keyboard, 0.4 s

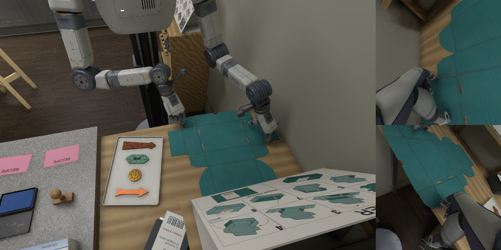R -43 725 578, -10 98 14, 60 17 -78, 49, tips 15 3 125, 15 90 125, 6 44 74, -10 40 66, -21 39 60. L 323 723 488, 1 97 26, -61 -20 77, 58, tips 15 2 124, 15 -98 125, 6 -44 74, -10 -40 66, -21 -39 59. Base. Camera 747, 1 81 59, 100 -2 0

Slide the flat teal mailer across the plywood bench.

R> w3 index 0 1 0 L> a1 w3 x14 index 0 0 1
